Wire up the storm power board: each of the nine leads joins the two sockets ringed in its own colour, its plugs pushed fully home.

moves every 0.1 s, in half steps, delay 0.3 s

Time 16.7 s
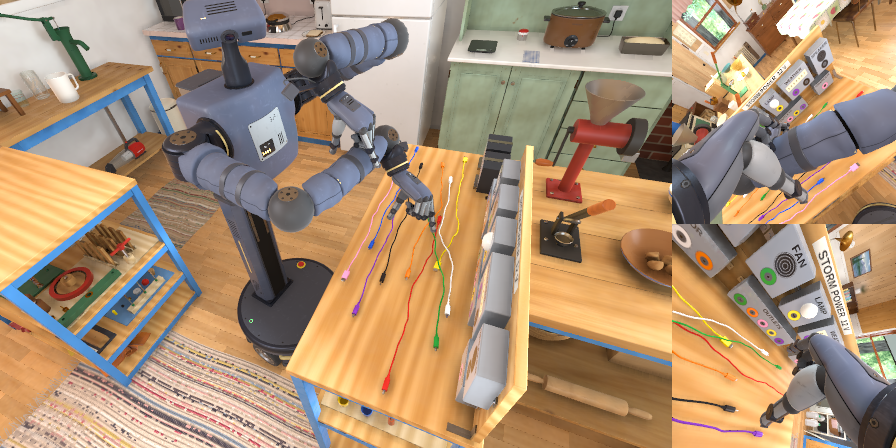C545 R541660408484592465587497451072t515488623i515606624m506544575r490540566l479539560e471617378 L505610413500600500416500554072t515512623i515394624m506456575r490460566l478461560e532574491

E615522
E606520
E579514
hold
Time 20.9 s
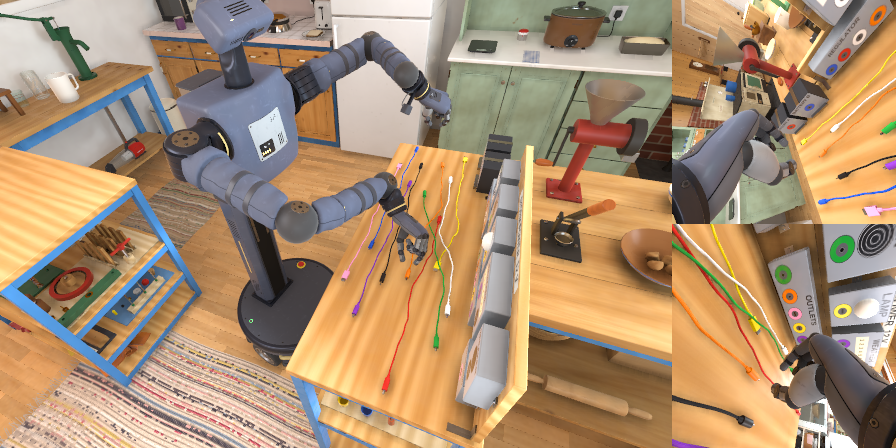C545 R541691402481582446593497463012t515528624i515565625m506544575r490540566l478539560e472631382 L577650513511590542404499527012t515473624i515435625m506456575r490460566l479461560e524605578

R500500500 L543584543509494495500
L532584532509494495500e515504482
L521578520507496496500
L512568509506496494500
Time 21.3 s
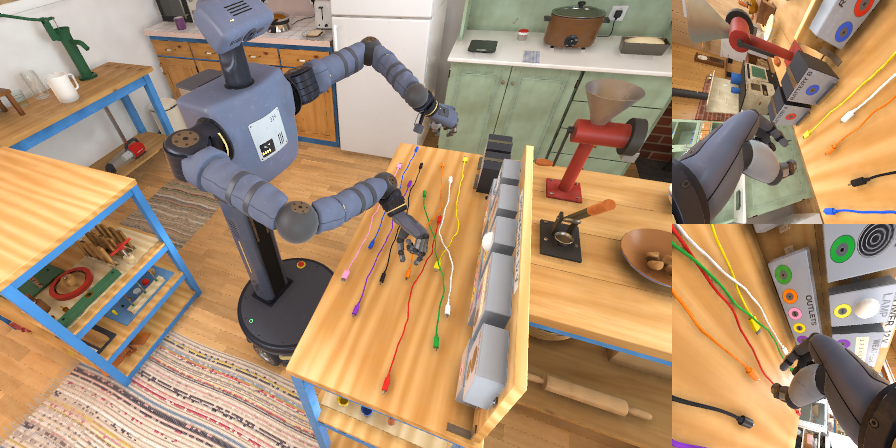C545 R542691402481582446593497463012t515528624i515565625m506544575r490540566l478539560e472631382 L588668525512586549403501522012t515473624i515435625m506456575r490460566l479461560e523610579

L504556502
L500540500503498498500
Re500500500 L500522500e507512492
hold
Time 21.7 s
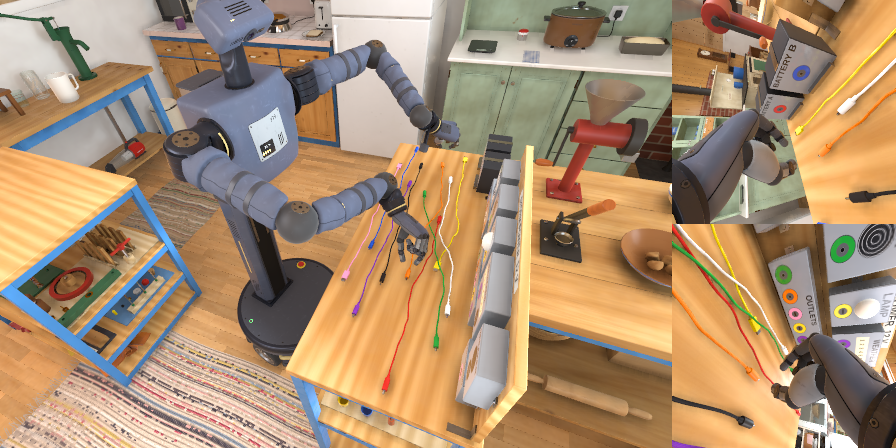C545 R542691402481582446593497463012t515528624i515565625m506544575r490540566l478539560e472631382 L593685531512583555402502519012t515473624i515435625m506456575r490460566l479461560e528611574

hold
hold
hold
hold
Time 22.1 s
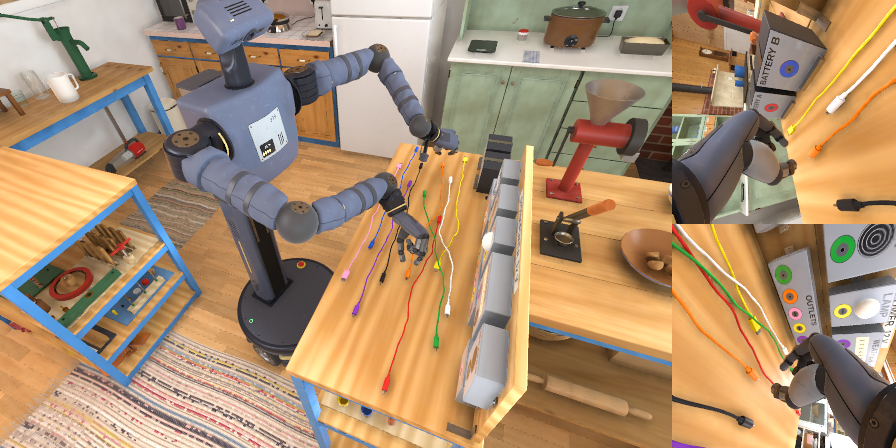C545 R542691402481582446593497463012t515528624i515565625m506544575r490540566l478539560e472631382 L593691531512582556402503518012t515473624i515435625m506456575r490460566l479461560e530613572

R502520503487500505500 L499520498514500497500
R502538508472500511500 L500540496529500495500
R503546510467500514500e522536563 L503550494535500494500
R506544506468500513500e515546563 L503550494534500495500e534536439
R501542506474500510500e507552556 L500544496528500493500
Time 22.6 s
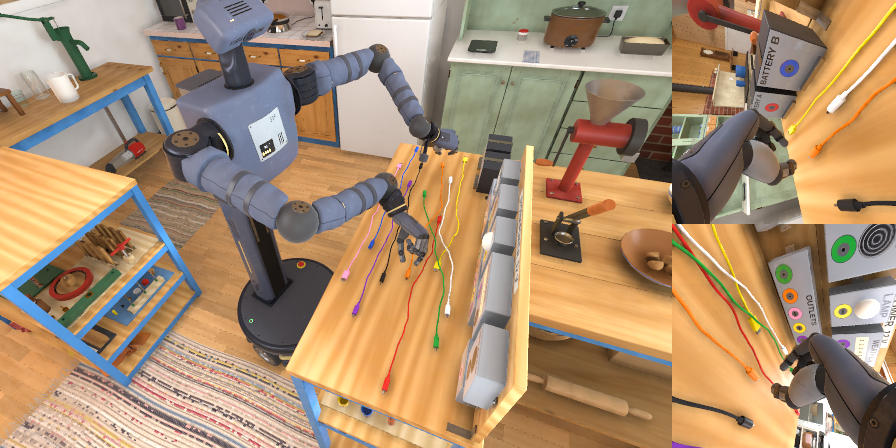C545 R542693402480580443593497463012t515528624i515565625m506544575r490540566l478539560e473632384 L593692531513579559402503518012t515473624i515435625m506456575r490460566l479461560e531614570

R498538505479500507500e500548548 L496538498522500494500
R499530503486500503500e496536534 L499530498512500498500
R500522500e495524516 L499524498504500500500
R500512500 L500512500
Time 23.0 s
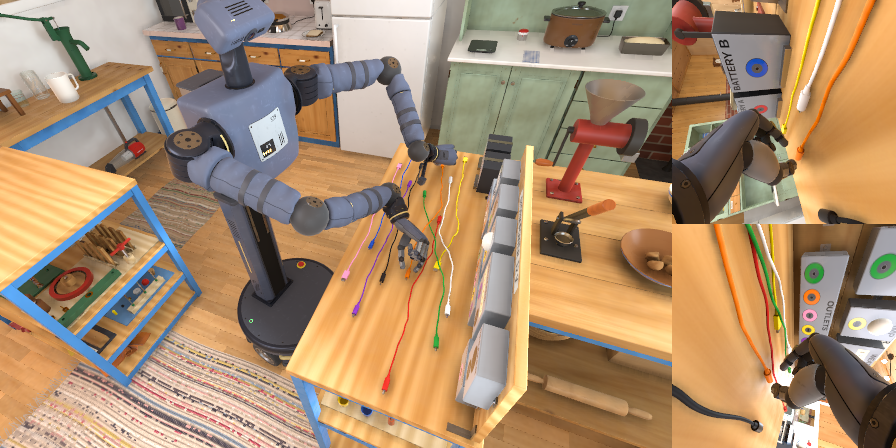C545 R542702403473563427593498464012t515528624i515565625m506544575r490540566l478539560e476641397 L594702530516562577402503518012t515473624i515435625m506456575r490460566l479461560e539621557

hold
Lt502500500
Rt503499500 Lt503500500
Rt503505500i501496500 Lt503496500i501504500
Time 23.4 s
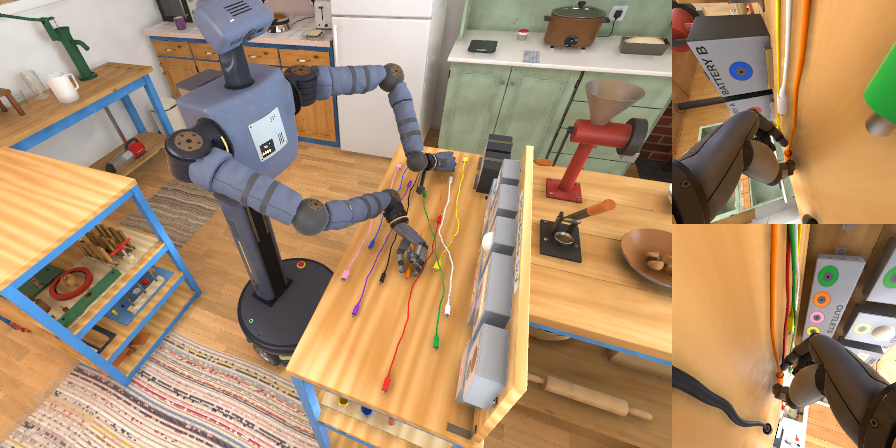C545 R542706404472557423593497464011t513528624i515565625m506544575r490540566l478539560e476646402 L594706530517557580402503519012t513472624i515435625m506456575r490460566l479461560e540624552

Rt502505500 Lt502496500
R499502498i501495500e496508498 Li501505500
Rt502505500i501494500e494510497 L500502500t502496500i501506500
Ri501494500 Li501507500
Rt501504500i501493499 Lt501496500i501508499
Rt501504500i501492499 Lt501496500i501509499
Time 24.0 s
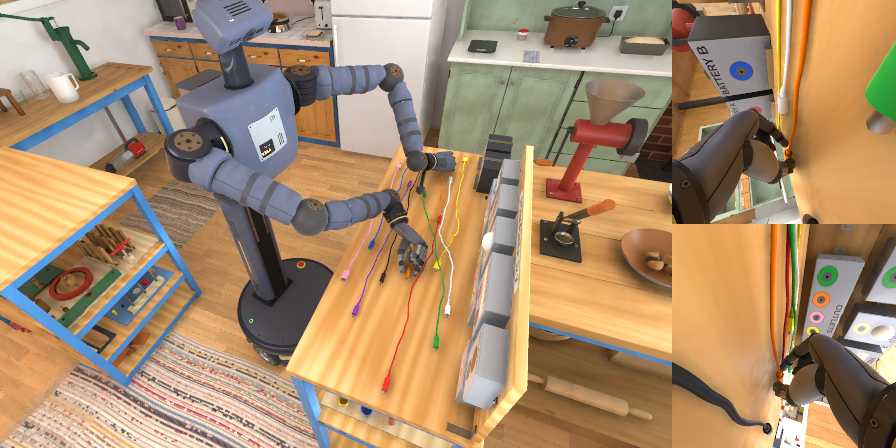C545 R542706404472557423593497464007t513532624i515564626m506544575r490540566l478539560e476647402 L594706530517557580402504519009t513470624i515436626m506456575r490460566l479461560e540624552

Rt501500500 Lt501496500i501508499
Rt501506498i501491497m500500499r500500499l500500499 Lt501497499i501506498
Rt502513496i502486495m500500497r500500497l501500497 Lt502490497i502512495m500500497r500500498l500500498
Rt503518493i503482492 Lt502484494i503518492r500500497
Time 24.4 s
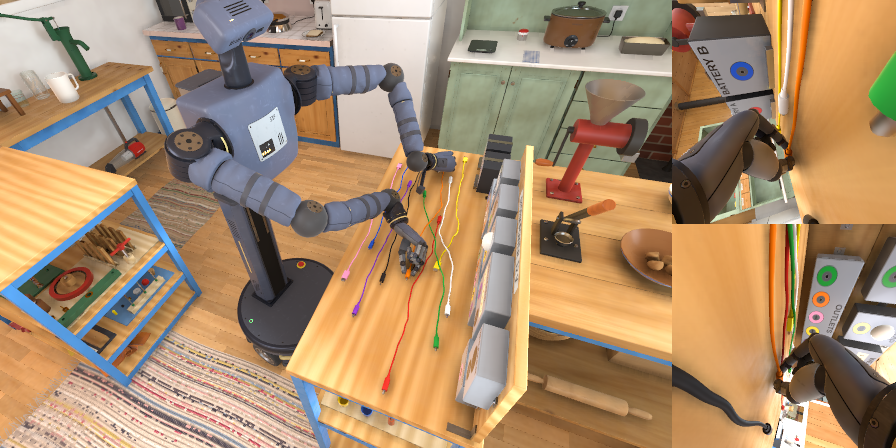C545 R542706404472557423593496464002t514535625i515560626m506544575r490540566l478539560e475648402 L594706530517557580402504519003t514467624i516441626m506456575r490460566l479461560e540624552

Rt503517494m500500497r500500497l501501497 Lt502484494i503518492m500500497l501500497
Rt503517494i504481493m500500497r500500497 Lt502484494i503519493m500500497r500500497
R500498500m500500497r500500497l500500498 L498498501m500500497r500500497l501499497
R500478500i503481493m500500497r500500497l500500498e496502489 L497472499500502500500m500500497r500500497
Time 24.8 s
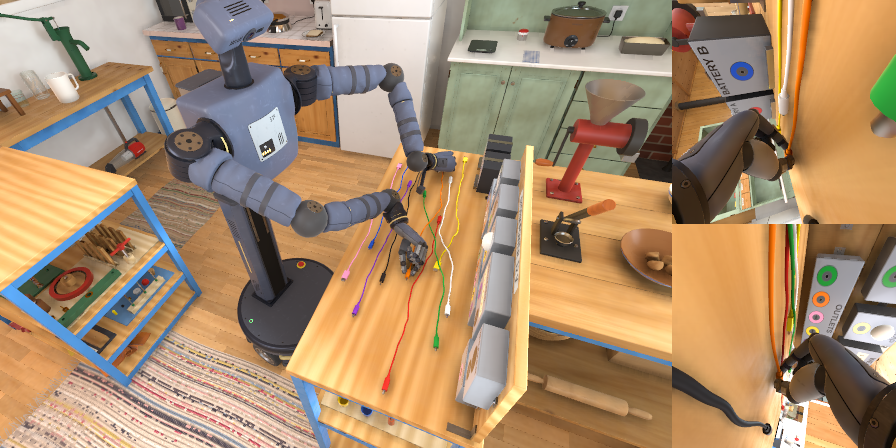C545 R542706403472557423593496464000t514536624i516558626m506544572r490540564l479539557e475648402 L594706530517557580402504519001t514465624i516443626m506456572r490460564l479461558e540624552

R500456500501496502500e489504476 L498444492500504500500t502486496i503515494m500500497r500500497l500500498
R500428491501488502500t503515495i500484494m500500497r500501497l500501498e479504455 L491426468500512500500t502491498i502510497m500500497r500500497l500500498
R499416482501480502500t502509497i501490496m500500497l500501498e477492439 L482420444500522500500t502492498i501508497m500500497l500500498
R499420478500474500500i502491497m500500497l500501498 L478422429501528502500m500500497r499499498l500499498
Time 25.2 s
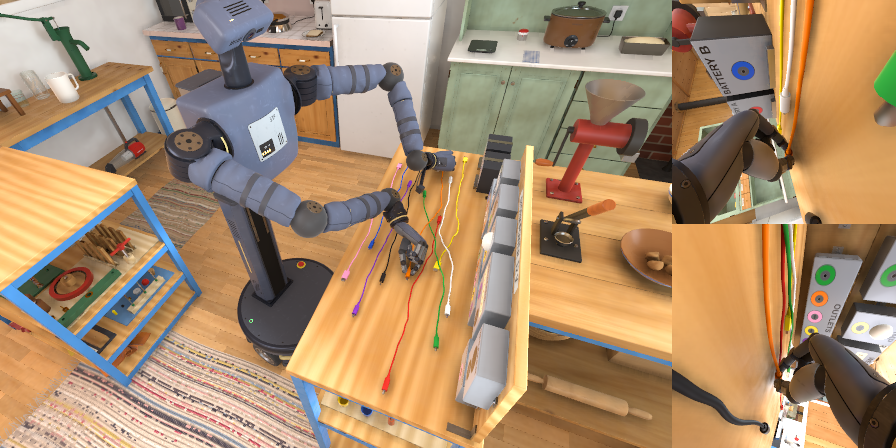C545 R542704403472557423593497464000t514536624i518558626m506544569r490540560l479540555e475648401 L593704530518557580402503519001t514466624i516444626m506456569r490460561l479460555e540623554

R501430481500470500500t502508498m500500497r499501499 L480428424501530502500
R506446490500468500500m500501498 L480442428500534500500m500499498r500499499l500499499
R506458499498466501500r499501499 L479454434502536499500r500498499
R505468504498466501500r500501499e491486475 L480464440502536499500t501491497e500482500
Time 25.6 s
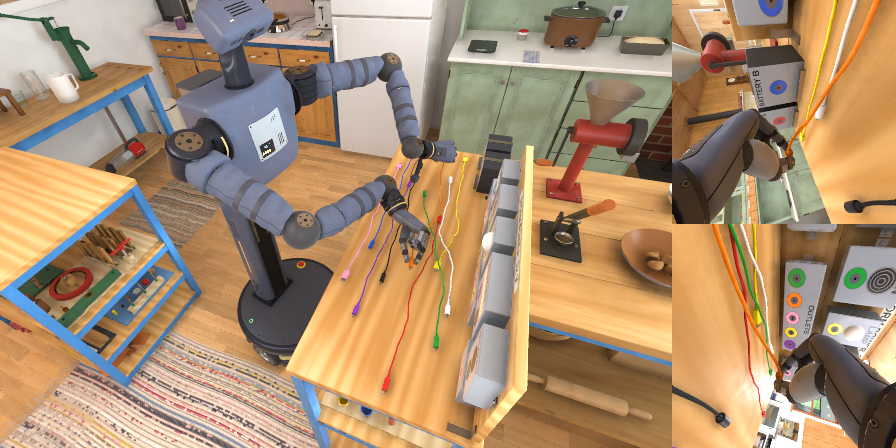C545 R543688401482557420597497477001t514535624i516558626m506544565r491541557l478541552e471646389 L591687520529557577406503533002t515466624i516443626m506456565r490460558l479460552e539616558

R503474505500468500500e480476461 L479472443501536502500
R504478502501468502500 L478480446501536502500
R505480504501466502500t502510497 L480486449500538500500t501492498
R507482508500466500500t502509497i500492497 L481488451500538500500
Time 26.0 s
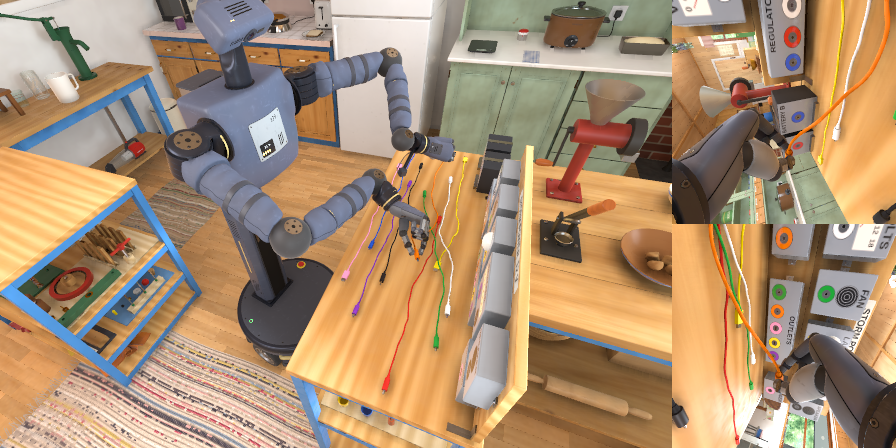C545 R545678400502557418600498501001t514535624i517558626m506545563r490542557l478541552e466640379 L587677505548557567418503556002t515466624i516443626m506455563r490458556l478459551e539612558

R507482508500468500500 L482488453500536500500
R505484509500468500500 L481486451500536500500
R506486506500468500500 L481486451500538500500
R506486506500468500500 L481486451501538502500
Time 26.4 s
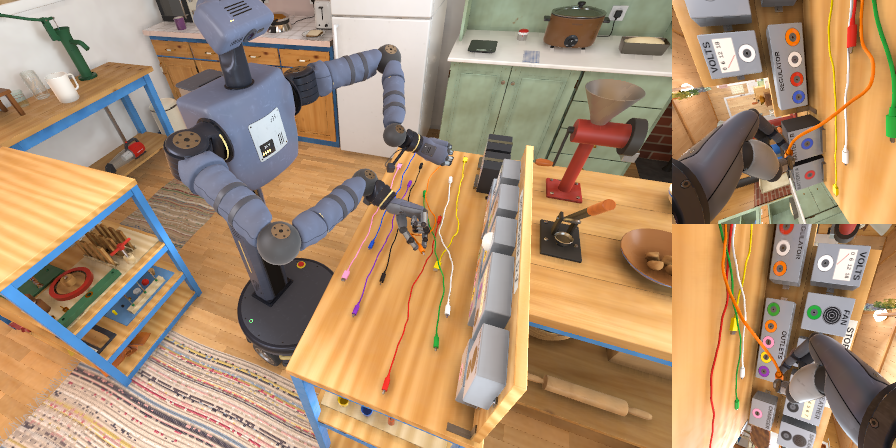C545 R547673401523557421596498526001t515535624i516558626m506545563r490542556l478541551e462635371 L584673493564557552436502577003t514467624i516444626m506455563r490457556l478459551e538611560

R507486508501466502500e478472473 L482488453501536502500t501490497
R508488509501466502500 L484488452500536500500t501491498i501508498
R507488508500468500500t501509497i502490497 L484488452500538500500
R507492508500468500500t501509498i502491498 L484486452500538500500t502491497i502509497
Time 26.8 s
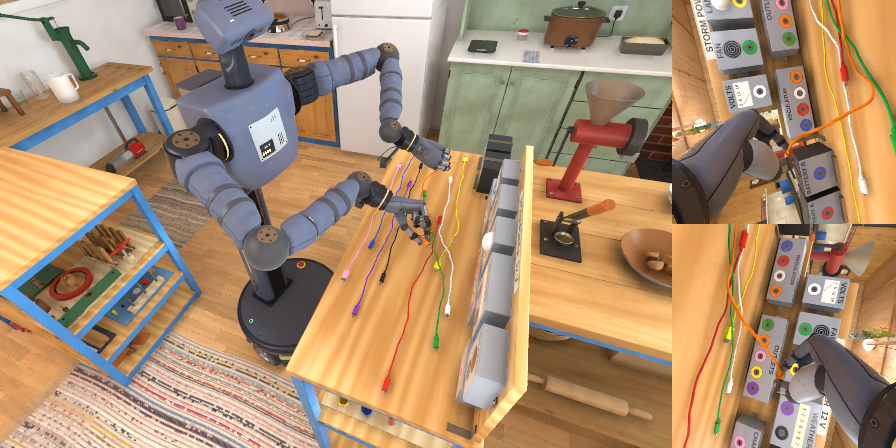C545 R549670403541557428587499548001t515536624i516559626m506545563r490542556l478541551e456632365 L580670481576557533460501592003t514467624i516444626m506455563r490457556l478459551e536610562

R510494506501466502500 L485486453500536500500t502489497i502511496
R512496505501466502500i501491497 L485486453501536502500t502491497i502509497
R513500506501466502500t501509497i501489496 L484488452499538503500i501509497
R515506506500468500500t501508497i501490497 L486494451498538501500
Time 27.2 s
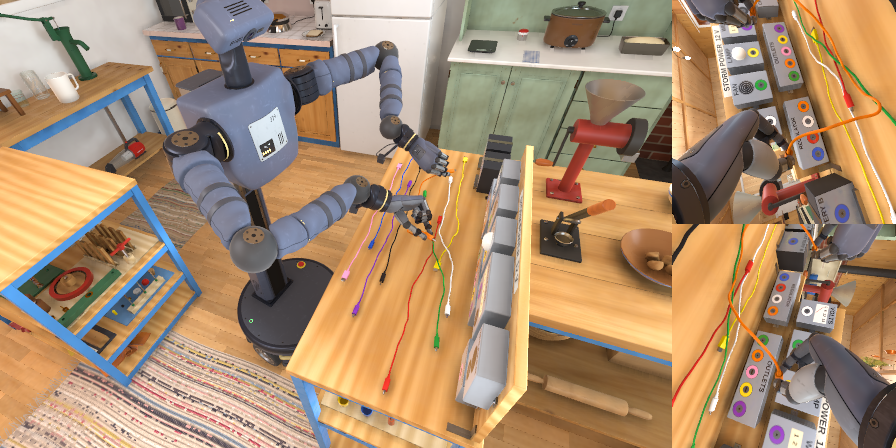C545 R551668405557557440573499568001t515536624i516559626m506545563r490542556l478541551e452627360 L577667470582556511486501599002t514466624i516443626m506455563r490457556l478459551e536609563

R516514505500468500500i501491497 L490502450500536500500t501489497i501511497
R522532502500470500500 L498522448500536500500t501490497i501509497
R528554496501474502500 L507544448500534500500t501492498i501508497
R530574492503484501500 L518572460501522502500t502491498i502509497
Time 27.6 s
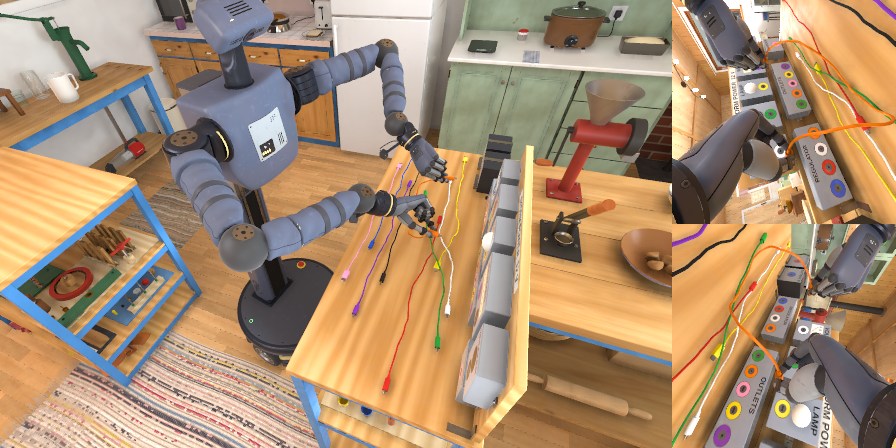C545 R554668407569557456554500584001t515535624i516558626m506545563r490542556l478541551e449622357 L573665458581557488514501599002t515466624i516443626m506455563r490457556l478459551e536607562

R533580488 L529590474501510502500t502489497i502511496
R535576489t501510497i502491497 L534590483500504500500t502487496i502512496
R539560487t500509498 L538578485t502485495i502514495
R541542484t500510497 L544558484t502484495i502516494
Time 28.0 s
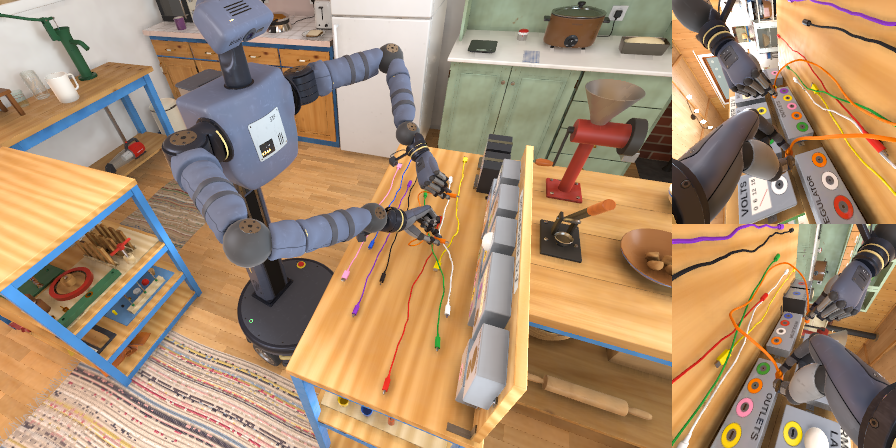C545 R560678407576558469538500593001t515535624i516558626m506545563r490542556l478541551e452622359 L575674447577557471536500593002t514466624i516443626m506455563r490457556l478459551e540610555

R541528484t501509497 L549536481t502483494i503518493
R537514484 L542520481l500499499
R530508488 L533510486t502485495i503515494m500500499r500499499
R517502493 L518504492t502487496i502513495
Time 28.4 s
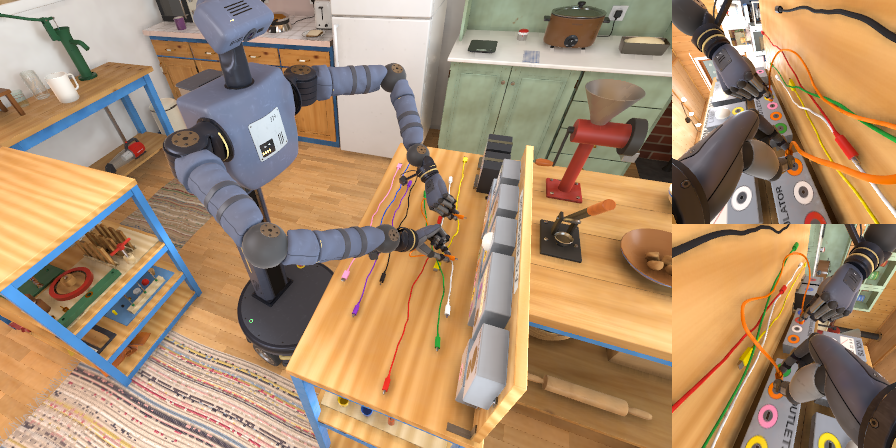C545 R568692404576558470537499593001t514535624i517558626m506545563r490542556l478541551e458630366 L583691444576557470537500593002t515466624i516443626m506455563r490457556l478459551e542624549

Lt502492498i501508498
L498498501
Li501508497m500500501r500500501l500501501
hold
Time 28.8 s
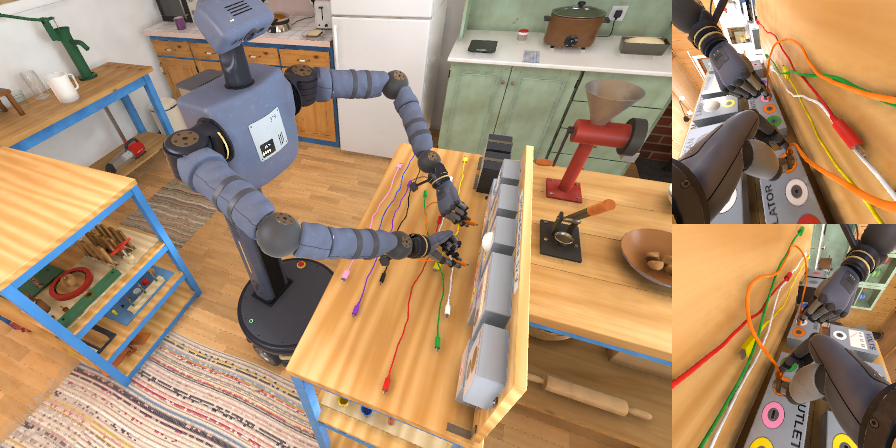C545 R575695402576558470537499593001t514535624i517558626m506545563r490542556l478541551e464628371 L591694440576557469537500593002t514466624i517444626m506455563r490457556l478458551e543627544

hold
R513498502499504498500 L504498495499504498500
R523496503498508497500 L508496491498506497500
R520496503 L507498492
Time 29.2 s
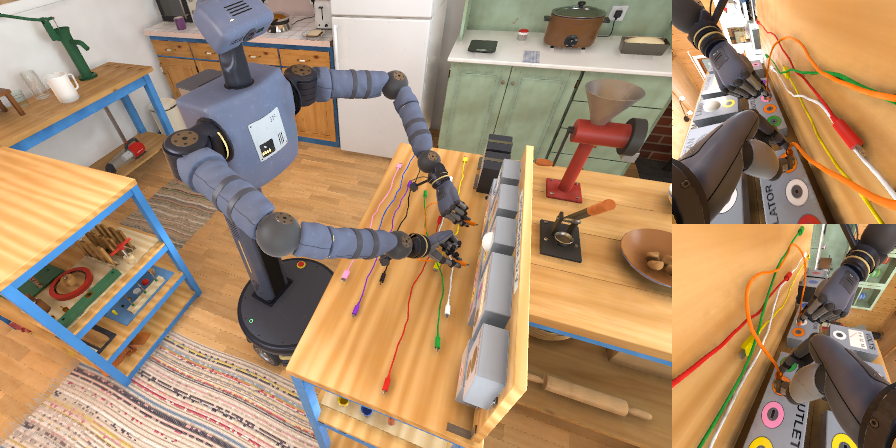C545 R575694402576558470537499593001t514535624i517558626m506545563r490542556l478541551e464628371 L590694440576557469537500593002t515466624i517443626m506455563r490457556l478459551e543627544

R511498499
R507498496 L504498495
R507500496 L510498494
R510500497t502509498i500492498 L513498495
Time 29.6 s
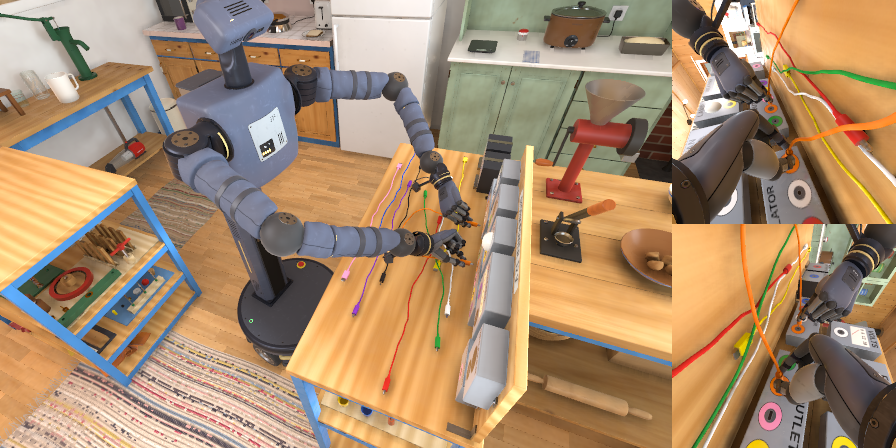C545 R578694402576556467541500591001t514535624i517558626m506545563r490542556l478541551e465630373 L592694439576556467540500592002t515466624i516443626m506455563r490457557l478459551e543628543

R511500496 L513500495
R512500493 L511500496
R511500491t501510497i501490497 L512500498
Rt500511497i502488496 Lt500489497i501509497
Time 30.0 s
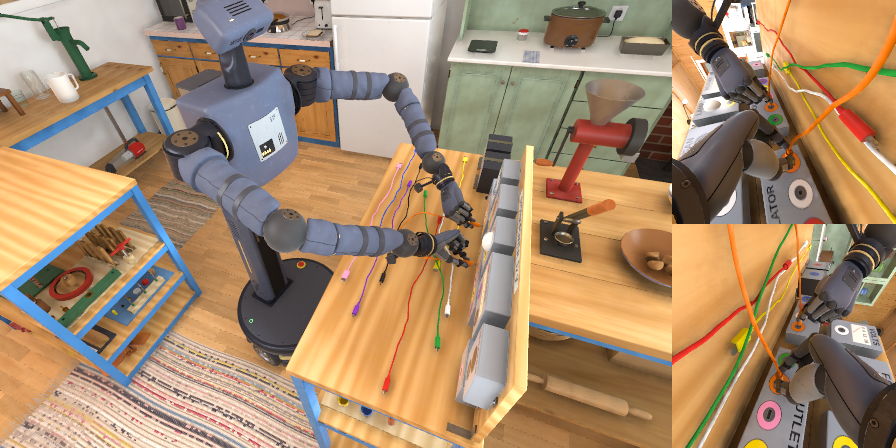C545 R580694401576556467541500591001t514535624i516558626m506545563r490542556l478541551e467629375 L594694438576556467540500592002t515466624i516443626m506455563r490457557l478459551e543628542

R508500491t499512496i502486495 Lt500488496i501511496
Rt499513495i503484494 Lt500486495i501513496r500500499
Rt499515494i503482493 Lt500484495i502514495m500500499
Rt500518493i504480492 L511500499t501481493i504519493
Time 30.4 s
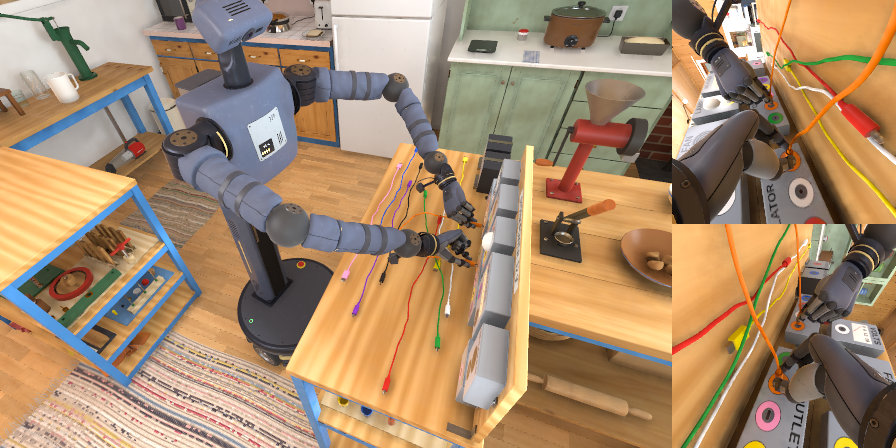C545 R581694401576556467540499592000t517537624i516559626m506545563r490542556l478541551e469628377 L595693438576556467540500592002t516466624i517443626m506455563r490457557l478459551e544628540

R507502489t500519493i504479492r500501499 L512502498t501481493i504520492
R508502486t499519493i503479491 L514502497
R511502487i500478491 L513504495t501481493i496520491l501499499
R511500487 L510504494t504482493i493519491
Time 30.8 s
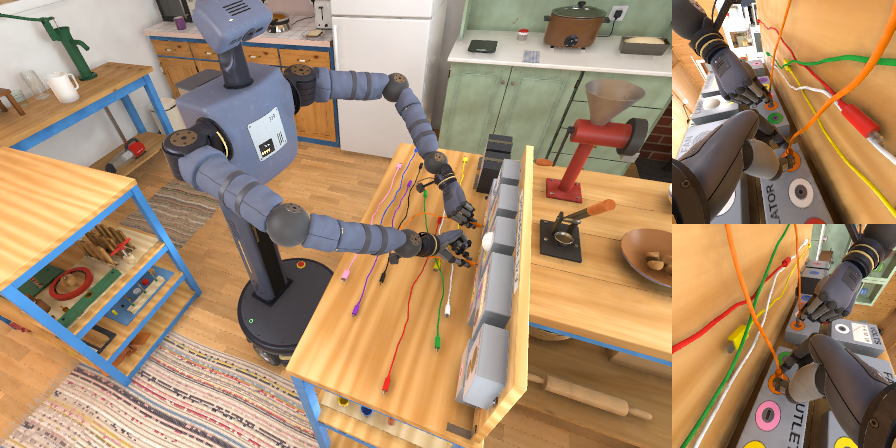C545 R581694401576556467540499592000t517537624i516558626m506545563r490542556l478541551e469628377 L595693438576556467540500592001t516465624i518443626m506455563r490457556l478459551e544628540

R511500487 L510504494t507482493
Rt503519493i503479491 L512502493
Lt510480493i503517493
hold
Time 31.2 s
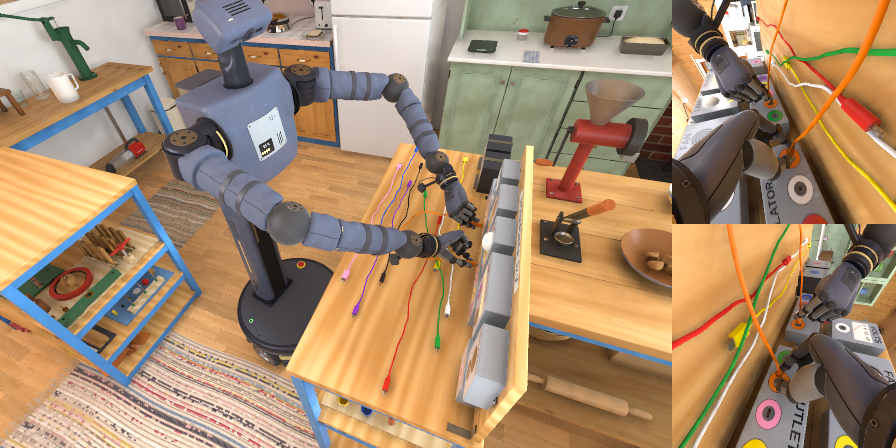C545 R582693400576556467540499592000t514537624i516558626m506545563r490543556l478541551e469628377 L596694438576556467540500592000t511463623i521445626m506455562r490457556l478458551e544628540

hold
Lt499487495i503515493
hold
Lt499489496i503514494
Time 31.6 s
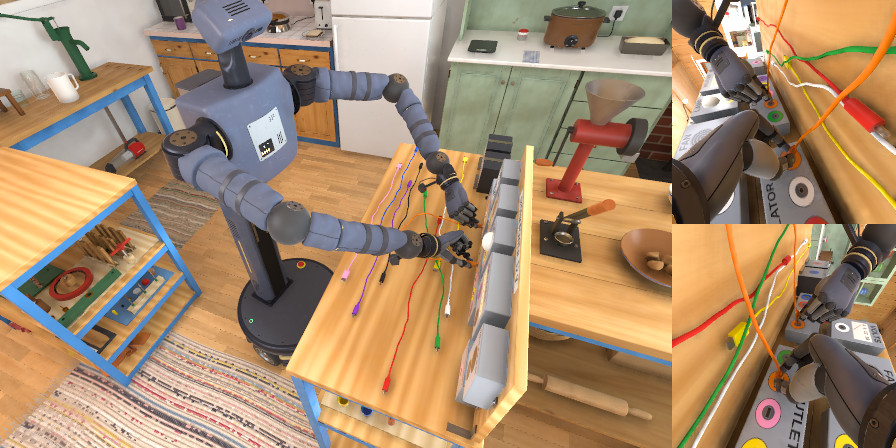C545 R582693400576557468540499592000t515536624i516558626m506545563r490543556l478541551e469627377 L597693437576556467540500592000t518459622i517449624m506455562r490457556l478458550e544628539

L502506499t498501502i500500501m500502512r500503510l501503509
L500508500i497496501
Lt498499501l500502507
L502504499t499497500i498499500
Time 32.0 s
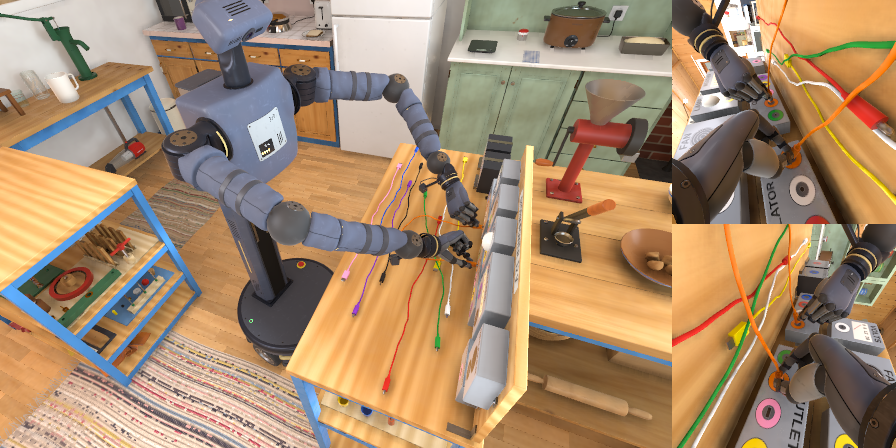C545 R582693400576557468540499592000t515536624i516558626m506545563r490543556l478541551e469627377 L597693437576556467540500592000t517459622i519449624m506455562r490457556l478458550e544628539

Lt501496499i501506499m500499500
Lt501495498i501509498m500500497r500500497l501500497
Lt501495498
Lt501494498i501508497m500500497l501500498
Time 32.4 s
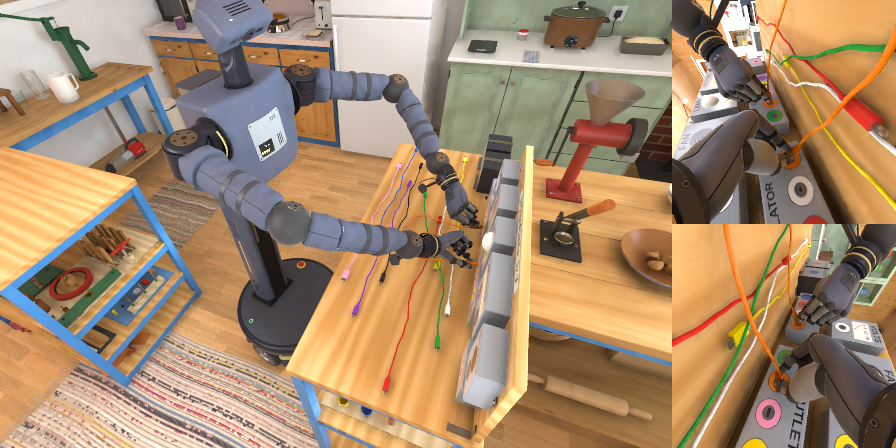C545 R582694400576557468540499592000t515536624i516557626m506545563r490543556l478541551e469627377 L596694437576556467540500592000t515459624i516445626m506457574r490460566l479461559e544628539

Lt501497499i501504498m500500499
Lt500505500i499495500m500500501r500500502l500500501
Lt500512500i498487500m500500503l500500502
Lt500513500i498486500m500500503
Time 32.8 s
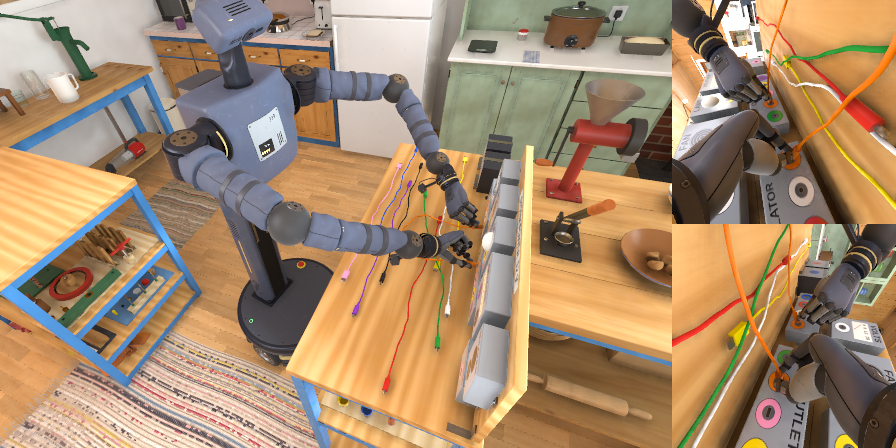C545 R582694400576557468540499592000t515536624i516557626m506545563r490543556l478541551e469627377 L596693437576556467540500592000t515459624i517448626m506457571r490460563l479461557e544628539

Li499490500r500500502l500500502
hold
hold
hold
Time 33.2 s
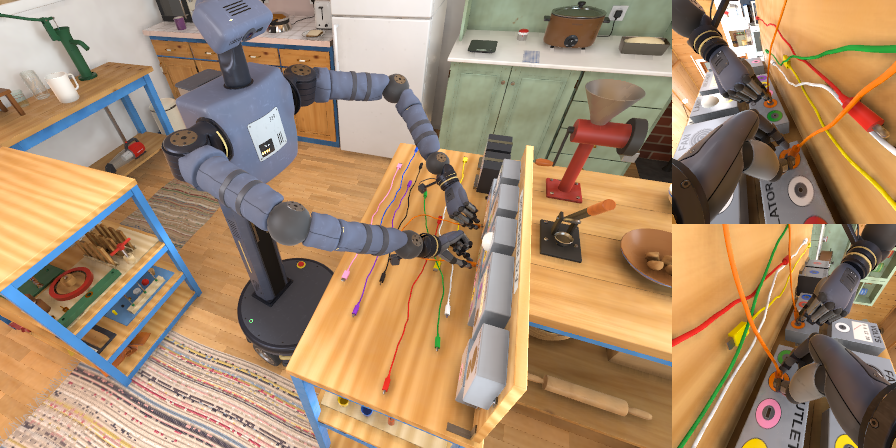C545 R582694400576557468540499592000t515536624i516557626m506545563r490543556l478541551e469627377 L596694437576556467540500592007t515469624i515438625m507457574r490460565l479461558e544628539

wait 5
L503504498
L505506497
hold
hold
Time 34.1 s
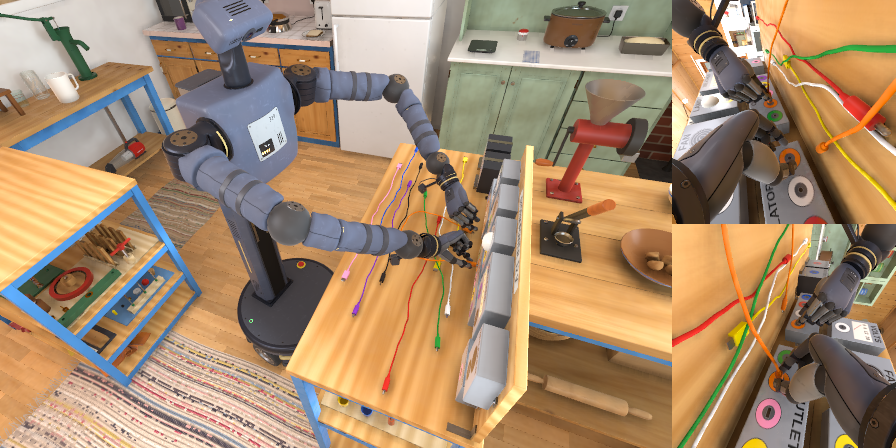C545 R582694400576557468540499592000t515536624i516557626m506545563r490543556l478541551e469627377 L596694437576556467540500592013t515473624i515434625m507457574r490460566l479461560e544628539

R509504488
Rt502523491i503478491
R514504488t502524490
R515502487i502477490
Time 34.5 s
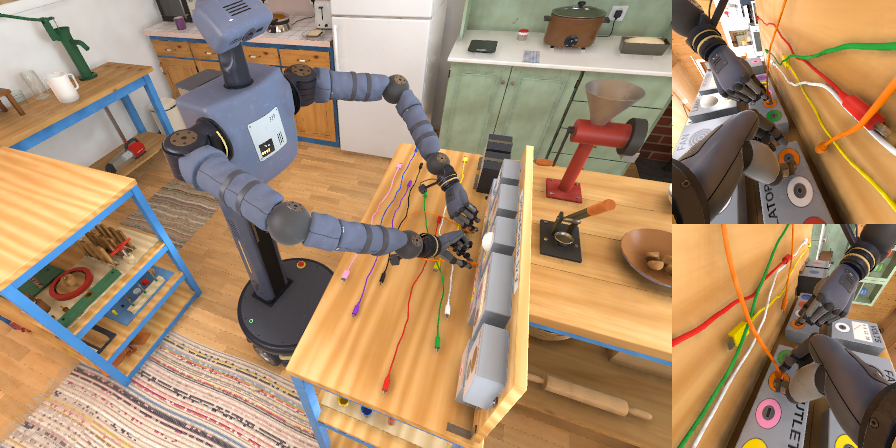C545 R582694400576557468540499592000t515536624i516557626m506545563r490543556l478541551e469627377 L597694437576556467540500592013t515473624i515434625m507457574r490460566l479461560e544629539

hold
hold
Rt504522491i503476489
hold
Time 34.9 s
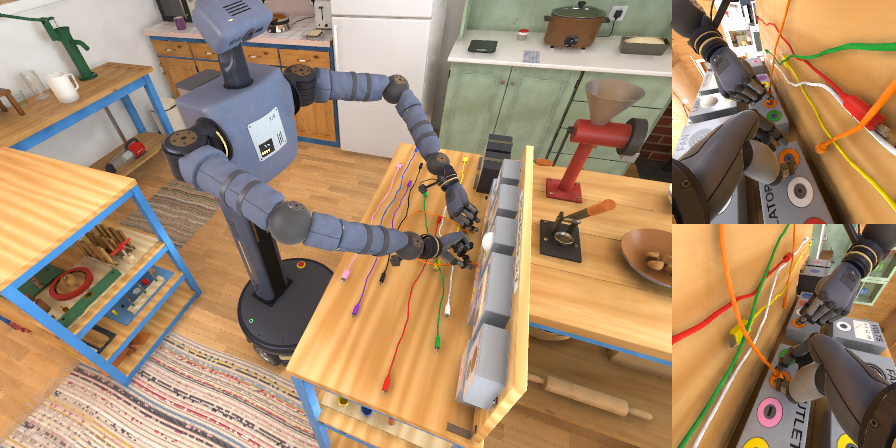C545 R582694399576557467540499592000t515537624i521557626m506545563r490543556l478541551e470627378 L597694437576556467540500592013t515473624i515434625m507457574r490460566l479461560e544629539

hold
hold
R510502490t502522491i502478490m500500499
R507502492t502519493i501480492
